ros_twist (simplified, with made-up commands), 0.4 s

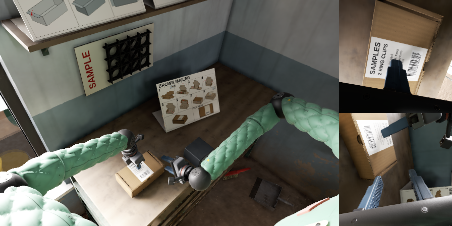R 637 -33 146, 87 13 -47, 47 8 88, 50. L 726 63 85, -15 -20 -97, -97 -16 18, 0. Base. Camera 199 342 1026, 55 -46 -69, -59 -81 7

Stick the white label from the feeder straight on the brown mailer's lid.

right_twist: {linear: {x: 0.025, y: -0.123, z: 0.054}, angular: {x: 0.01, y: 0.00, z: 0.00}}
right_gripper: {position: 0.050}
left_twist: {linear: {x: -0.010, y: -0.004, z: -0.035}, angular: {x: 0.02, y: -0.03, z: 0.00}}
left_gripper: {position: 0.000}
cmd_vel: {linear: {x: 0.000, y: 0.000}, angular: {z: 0.003}}
